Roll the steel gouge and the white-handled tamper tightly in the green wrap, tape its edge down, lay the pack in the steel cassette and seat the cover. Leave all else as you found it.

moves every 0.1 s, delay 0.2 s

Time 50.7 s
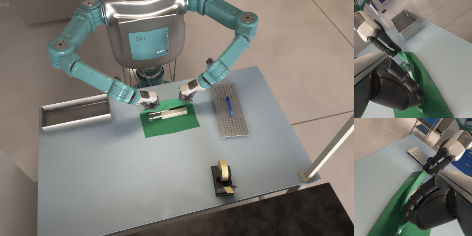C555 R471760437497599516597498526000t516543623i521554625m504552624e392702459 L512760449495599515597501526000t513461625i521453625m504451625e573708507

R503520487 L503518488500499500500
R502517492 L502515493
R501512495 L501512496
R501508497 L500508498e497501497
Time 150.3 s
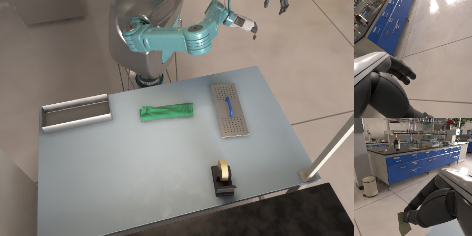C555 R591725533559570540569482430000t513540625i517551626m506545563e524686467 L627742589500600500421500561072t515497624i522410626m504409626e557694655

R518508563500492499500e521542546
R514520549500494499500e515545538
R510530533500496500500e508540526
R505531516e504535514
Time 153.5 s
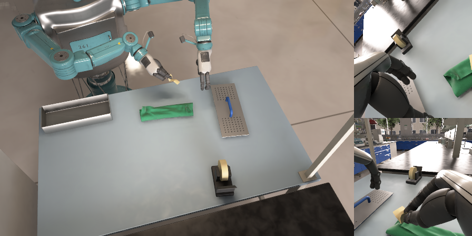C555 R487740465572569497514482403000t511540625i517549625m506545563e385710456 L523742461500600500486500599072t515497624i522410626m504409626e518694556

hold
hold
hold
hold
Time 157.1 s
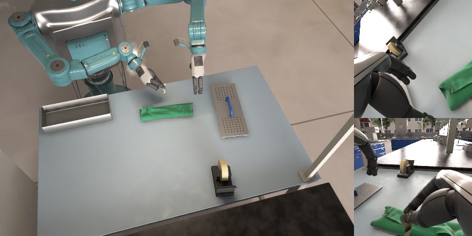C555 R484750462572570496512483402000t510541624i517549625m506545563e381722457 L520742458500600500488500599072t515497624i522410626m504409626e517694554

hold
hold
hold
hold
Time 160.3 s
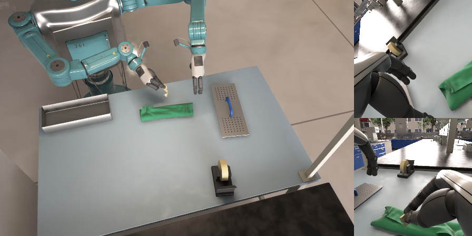C555 R484750462572570496512483402000t510541624i517549625m506545563e381722457 L520742458500600500488500599072t515497624i522410626m504409626e517694554

hold
hold
hold
hold
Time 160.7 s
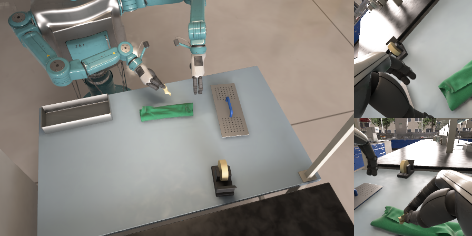C555 R484750462572570496512483402000t510541624i517549625m506545563e381722457 L520742458500600500488500599072t515497624i522410626m504409626e517694554

hold
hold
hold
hold
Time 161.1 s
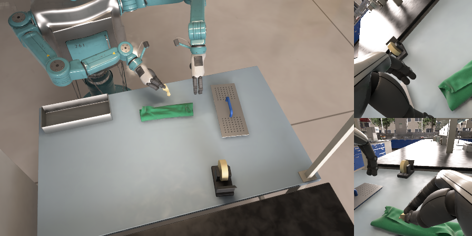C555 R484750462572570496512483402000t510541624i517549625m506545563e381722457 L520742458500600500488500599072t515497624i522410626m504409626e517694554

hold
hold
hold
hold
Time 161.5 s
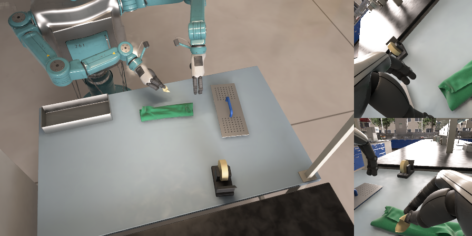C555 R484750462572570496512483402000t510541624i517549625m506545563e381722457 L520742458500600500488500599072t515497624i522410626m504409626e517694554

hold
hold
hold
hold
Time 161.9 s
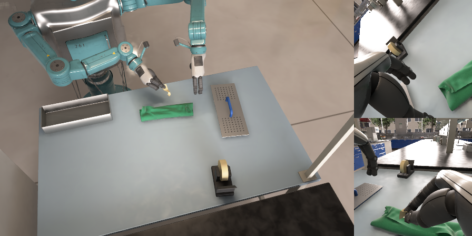C555 R484750462572570496512483402000t510541624i517549625m506545563e381722457 L520742458500600500488500599072t515497624i522410626m504409626e517694554

hold
hold
hold
hold
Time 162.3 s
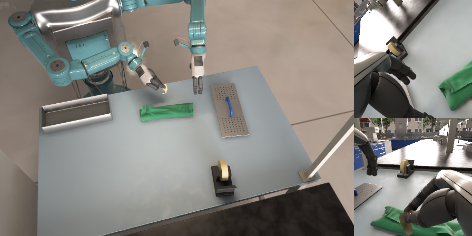C555 R484750462572570496512483402000t510541624i517549625m506545563e381722457 L520742458500600500488500599072t515497624i522410626m504409626e517694554

hold
hold
hold
hold
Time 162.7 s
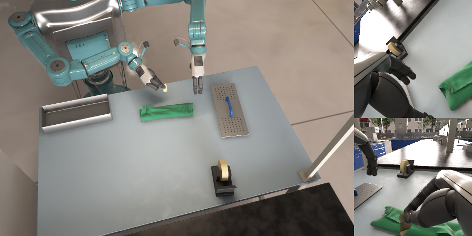C555 R484750462572570496512483402000t510541624i517549625m506545563e381722457 L520742458500600500488500599072t515497624i522410626m504409626e517694554

hold
R500500500
hold
hold
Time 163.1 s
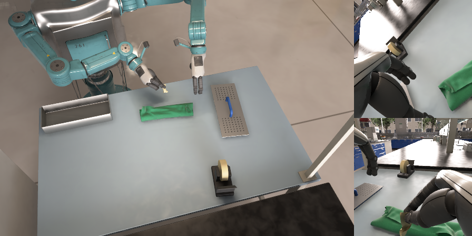C555 R484750462572570497512483402000t509541624i517549625m506545563e381722456 L520742458500600500488500599072t515497624i522410626m504409626e517694554

hold
hold
hold
hold
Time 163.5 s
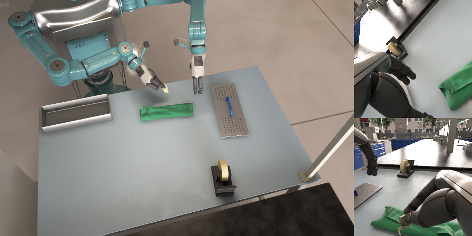C555 R484750462572570496512483402000t509541624i517549625m506545563e381722457 L520742458500600500488500599072t515497624i522410626m504409626e517694554

hold
hold
hold
hold
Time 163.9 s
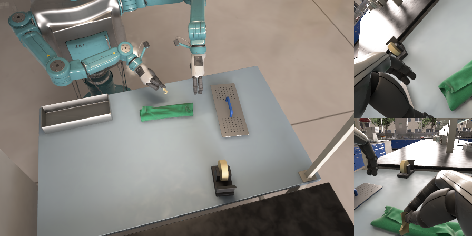C555 R484750462572570496512483402000t509541624i517549625m506545563e381722457 L520742458500600500488500599072t515497624i522410626m504409626e517694554

hold
hold
hold
hold
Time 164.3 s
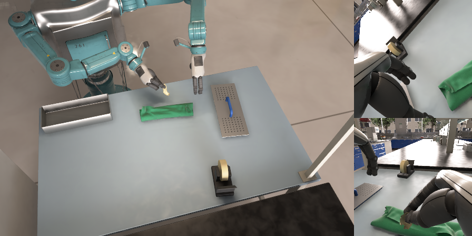C555 R484750462572570497512483402000t509542624i517549625m506545563e381722457 L520742458500600500488500599072t515497624i522410626m504409626e517694554

hold
hold
hold
hold
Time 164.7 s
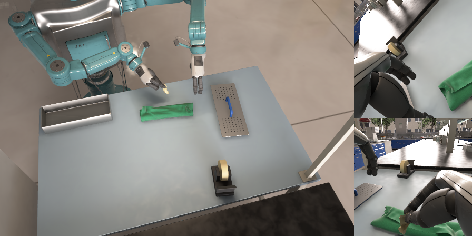C555 R484750462572570497512483402000t509542624i517549625m506545563e381722457 L520742458500600500488500599072t515497624i522410626m504409626e517694554

hold
hold
hold
hold
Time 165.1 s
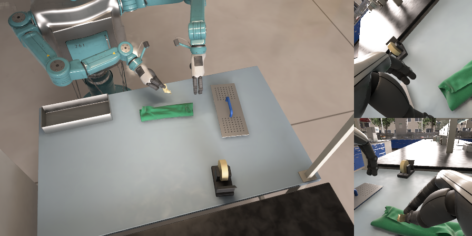C555 R484750462572570496512483402000t509542624i517549625m506545563e381722457 L520742458500600500488500599072t515497624i522410626m504409626e517694554

hold
hold
hold
hold
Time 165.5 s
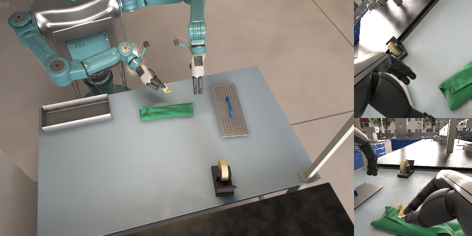C555 R484750462572570496512483402000t509542624i517549625m506545563e381722457 L520742458500600500488500599072t515497624i522410626m504409626e517694554

hold
hold
hold
hold
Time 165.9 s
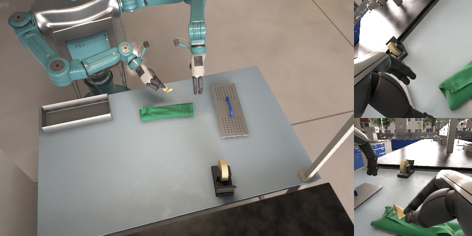C555 R484750462572570496512483402000t509542624i517549625m506545563e381722457 L520742458500600500488500599072t515497624i522410626m504409626e517694554

hold
hold
hold
hold
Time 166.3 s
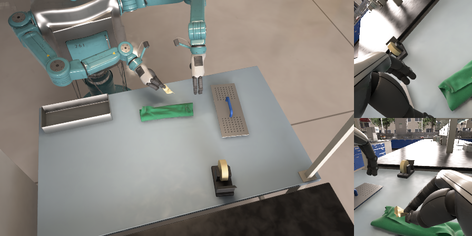C555 R484750462572570496512483402000t509542624i517549625m506545563e381722457 L520742458500600500488500599072t515497624i522410626m504409626e517694554

hold
hold
hold
hold
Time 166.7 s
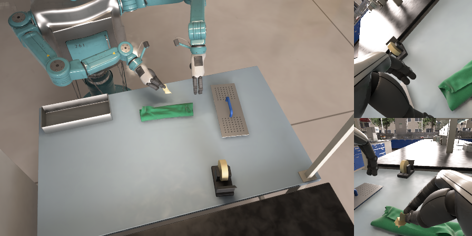C555 R484750462572570496512483402000t509542624i517549625m506545563e381722457 L520742458500600500488500599072t515497624i522410626m504409626e517694554

hold
hold
hold
hold
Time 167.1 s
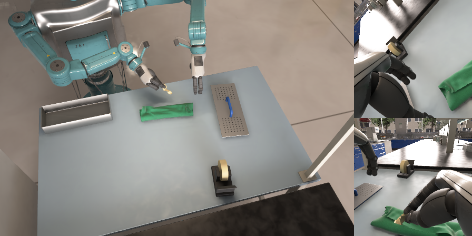C555 R484750462572570496512483402000t509542624i517549625m506545563e381722457 L520742458500600500488500599072t515497624i522410626m504409626e517694554

hold
hold
hold
R500503500504500500500
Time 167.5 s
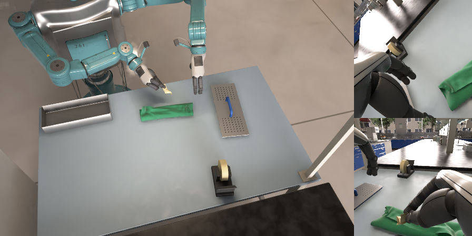C555 R484750462572570496512483402000t509542624i517549625m506545563e381722457 L520742458500600500488500599072t515497624i522410626m504409626e517694554

R499506500508500501500
R498511500513500502500
R498513500517500502500
R499515500519500502500
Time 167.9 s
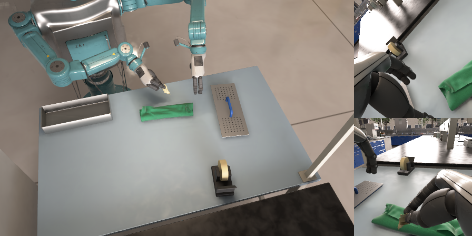C555 R484752462571570502512490401000t509542624i517549625m506545563e380724456 L520742458500600500488500599072t515497624i522410626m504409626e517694554

R499516499519500502500e494503496
R499517496517500502500e494497494
R500517492514500501500e494499496
R501517488510500501500
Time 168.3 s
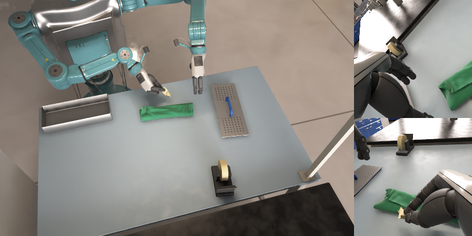C555 R484759463569570521512517402000t509542624i517549625m506545563e378726455 L520742458500600500488500599072t515497624i522410626m504409626e517694554

R501515485507500501500
R501510483
R501505482501500500500
R501502485 L500500500
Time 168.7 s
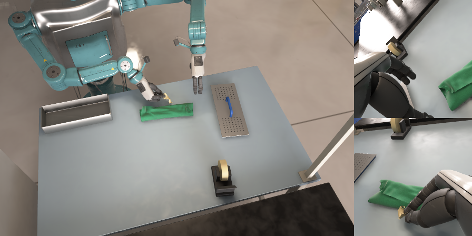C555 R484765458568567530511530405000t509542624i517549625m506545563e377728454 L520742458500600500488500599072t515497624i522410626m504409626e517694554

R501501489
R501500495
hold
hold
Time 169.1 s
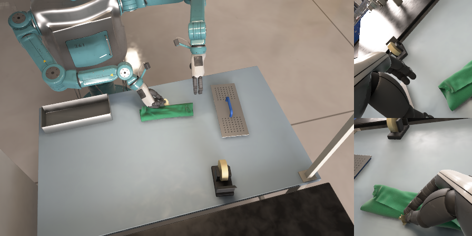C555 R484766452568567530512531406000t509542624i517549625m506545563e376728454 L520742458500600500488500599072t515497624i522410626m504409626e517694554

hold
R500500500
hold
R500500498497500500500
R501500495492500499500
R501501493487500499500
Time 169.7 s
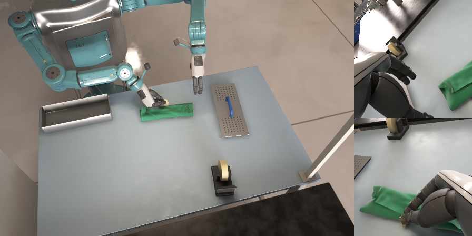C555 R485766452568567530512530405000t509542624i517549625m506545563e376728454 L520742458500600500488500599072t515497624i522410626m504409626e517694554

R501502492483500498500e501499500
R501504492481500498500
R501506493481500498500
R500508495483500498500e501516506
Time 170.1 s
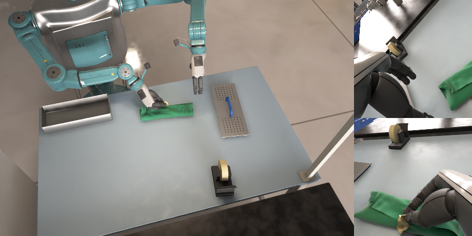C555 R485767448569570516512510401000t509542624i517549625m506545563e377728454 L520742458500600500488500599072t515497624i522410626m504409626e517694554

R500509497485500498500e500518506
R500508498489501498500e500514506
R500506499493501499500e500510505
hold
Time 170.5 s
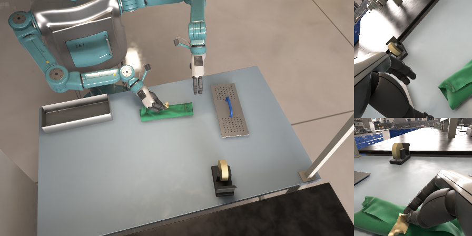C555 R485770446571570500512487402000t509542624i517549625m506545563e377734457 L520742458500600500488500599072t515497624i522410626m504409626e517694554

hold
hold
hold
hold
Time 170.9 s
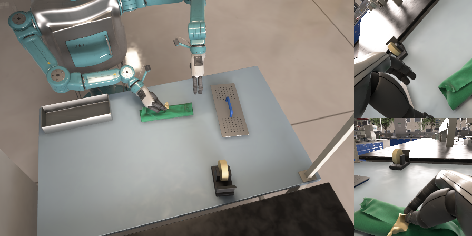C555 R485769446572569496511482402000t509541624i518548625m506545563e377735457 L520742458500600500488500599072t515497624i522410626m504409626e517694554

hold
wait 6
R501506498
R501506497t507508497i501494497m500500502
R500507496t506495499i499508500m500499507
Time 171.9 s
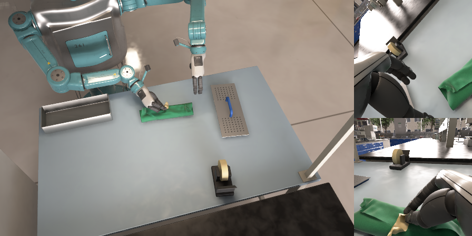C555 R485769446572569496511482402000t509541624i518548625m506545563e377735457 L520742458500600500488500599072t515497624i522410626m504409626e517694554

R500507496t506486500i498517501m500499507
R500507496t506484501i497519501m500500506
R501505497t503483501i498517500m500500502
R501504497t500485501m500500502
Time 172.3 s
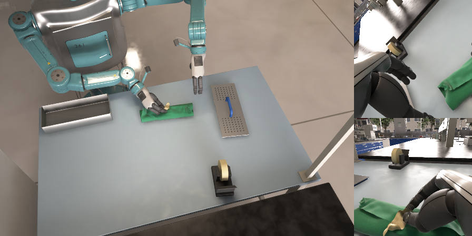C555 R485771444572570496511483402002t517535623i516561625m506544570e377735457 L520742458500600500488500599072t515497624i522410626m504409626e517694554

R501504497t497487501i499502500m500500502
R501504497i500498500m500500502
R501503498t494492501m500500502
R501500498t493493501i500497500m500500502
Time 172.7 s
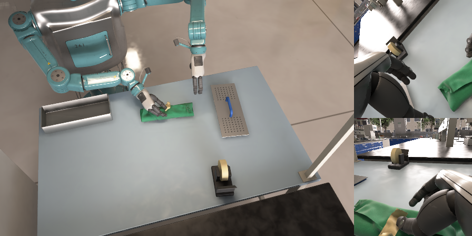C555 R486771443572569496511483402016t520526623i515570625m506544572e377735457 L520742458500600500488500599072t515497624i522410626m504409626e517694554

R501496499t492494501
R500495498t492495501
R500496496t494498501
R501498492t496500501
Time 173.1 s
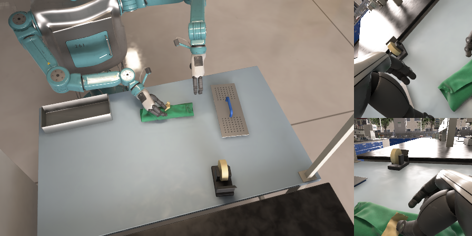C555 R486769442572570496511483402019t514521624i515567625m507544574e377734457 L520742458500600500488500599072t515497624i522410626m504409626e517694554

R501500490t498503500
R501503493t500504500
R500507497t500505500
R500509499t501505500
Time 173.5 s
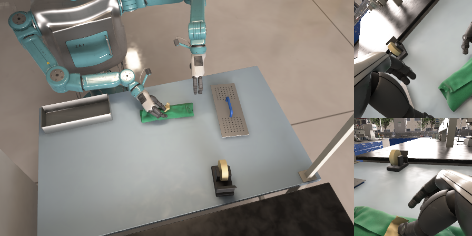C555 R486769439572570496511483402018t512522625i515567625m507544574e377734457 L520742458500600500488500599072t515497624i522410626m504409626e517694554

R500510499
Rt498501499
hold
hold
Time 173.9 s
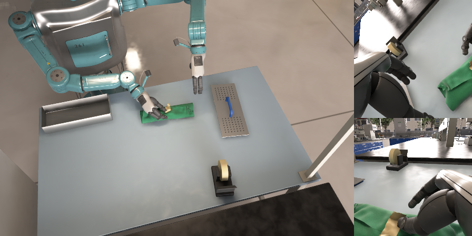C555 R486771439572569497512483402012t518528625i515567625m507544574e377735457 L520742458500600500488500599072t515497624i522410626m504409626e517694554

Rt494498500
hold
Rt493498500
R501502500
R503500502t492497500
R507500504
R509501504e509496505
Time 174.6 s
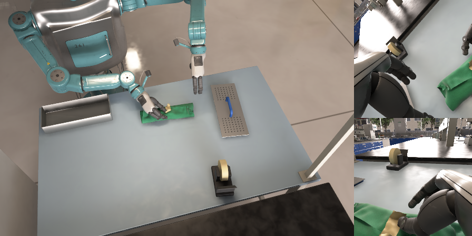C555 R486771439572569497511483402012t516528624i515567625m507544574e377735457 L520742458500600500488500599072t515497624i522410626m504409626e517694554

R508503500t496497501
R505505496t497496501
R502505492t498496501
R501505490t498497500
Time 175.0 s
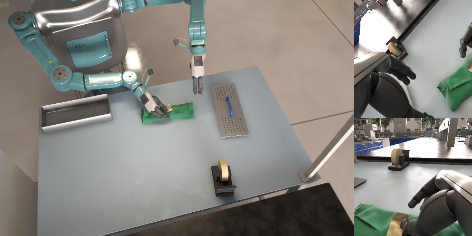C555 R489770440572570496512483402013t512528624i515567625m507544574e380734459 L520742458500600500488500599072t515497624i522410626m504409626e517694554

R501505489t498498500
R501505491
R500506495t497501500
hold
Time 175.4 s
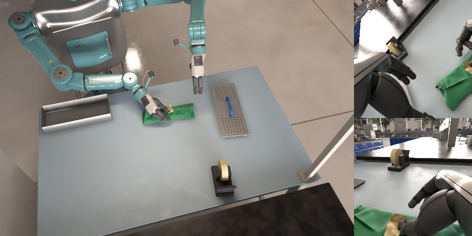C555 R490770436572569497512483402016t515524625i515567625m507544574e380734459 L520742458500600500488500599072t515497624i522410626m504409626e517694554

R500502498t496502500
R500498498
R500494498t495502499
R500492499t496503499
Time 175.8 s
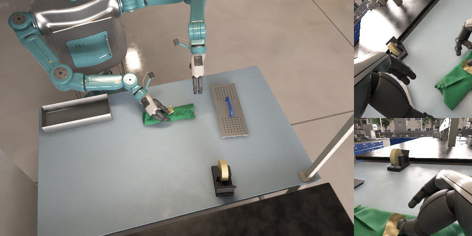C555 R490770436572570497512483402016t516525625i515567625m507544574e380733459 L520742458500600500488500599072t515497624i522410626m504409626e517694554

R500494500
Rt502501500
Rt503500500
Rt504500500
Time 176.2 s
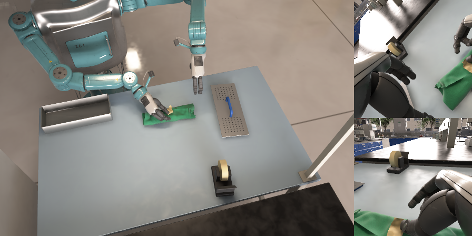C555 R490768435572570496511483402013t512527624i515567625m507544574e380733458 L520742458500600500488500599072t515497624i522410626m504409626e517694554

hold
hold
hold
R501500500
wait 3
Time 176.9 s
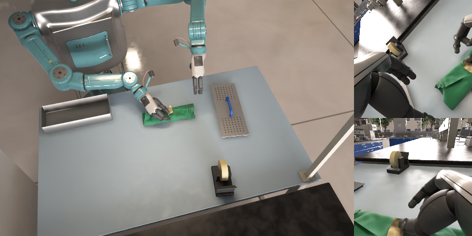C555 R490768436572570496511483402013t515527624i515567625m507544574e380732459 L520742458500600500488500599072t515497624i522410626m504409626e517694554

R500495500
R499490500
R494483501e493490491
R486479502e486488486
R476478503e477491481
